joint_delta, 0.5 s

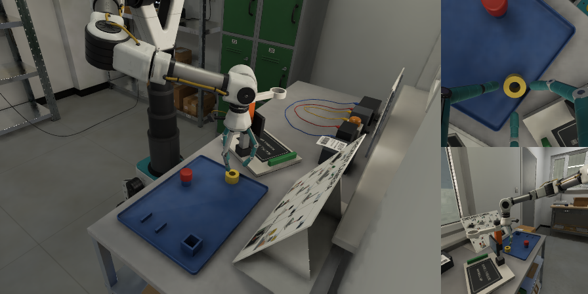R joints 76 39 -93 81 -100 76 124, 563 -166 819, 0 0 -100, -16 99 0, 59, tips 0 -36 199, 31 18 199, -31 18 200. Torso joints 400. Base. Camera 995 -804 1407, -50 65 -56, 77 64 6

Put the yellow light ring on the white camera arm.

R462481494456486464483501t500500500i500500500m500500500 B500500500
